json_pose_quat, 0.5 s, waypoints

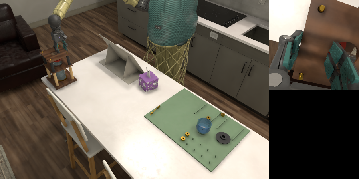R 830 -503 273, 0 0 -100, 95 -31 0, 53. Base. Camera 1845 751 1250, -63 -38 -67, -52 86 1
{"arm": {"position": [0.830, -0.503, 0.273], "rotation": [0.000, -0.810, -0.587, -0.003], "gripper": 0.053}, "base": [0.000, 0.000, 0.000]}

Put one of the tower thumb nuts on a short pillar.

{"arm": {"position": [0.830, -0.503, 0.284], "rotation": [0.001, -0.800, -0.600, -0.003], "gripper": 0.076}}
